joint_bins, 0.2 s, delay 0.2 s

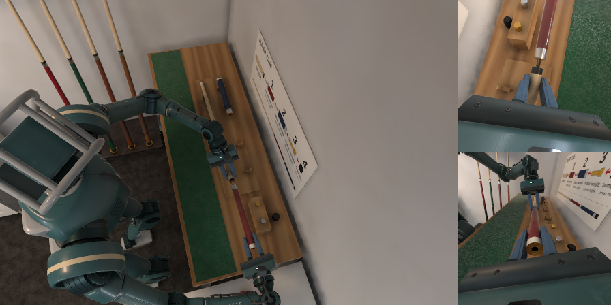R joints 34 24 -2 63 -75 100 -104, 517 -205 110, 0 99 -13, 94 5 34, 25. L joints 54 34 -57 97 72 -68 138, 516 54 80, 22 -55 -81, -97 -3 -24, 21. Torso joints 386. Base. Camera 325 -412 1217, 16 44 -88, 97 -25 5

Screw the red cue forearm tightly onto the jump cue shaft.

128 128 128 128 128 128 128 0 129 126 127 127 127 128 130 0 128 128 128 128
